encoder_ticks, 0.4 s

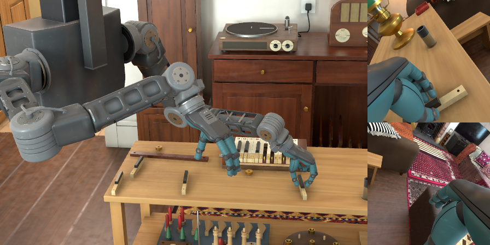R joints 82 31 -75 101 -129 87 -113, 587 -61 345, 0 0 -100, 100 0 0, 96, tips 15 -12 123, 21 106 124, 4 106 125, -13 107 122. L joints 3 26 4 92 3 -66 41, 526 475 32, 0 0 -100, -77 -63 0, 18, tips 15 -30 125, 24 -63 126, 7 -63 126, -10 -40 66. Torso joints 393. Base. Camera 1409 -1121 1019, -60 69 -39, 76 64 -4
2979,2396,1190,3201,577,3041,758,96,15,-12,123,21,106,124,4,106,125,-13,107,122,2077,2343,2090,3095,2078,1292,2509,18,15,-30,125,24,-63,126,7,-63,126,-10,-40,66,393,0,0,2048

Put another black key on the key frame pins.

2978,2397,1190,3202,577,3041,758,96,15,-12,123,21,106,124,4,106,125,-13,107,122,2076,2341,2089,3088,2074,1301,2511,0,15,-37,124,24,-56,125,6,-57,125,-10,-41,66,393,0,0,2048
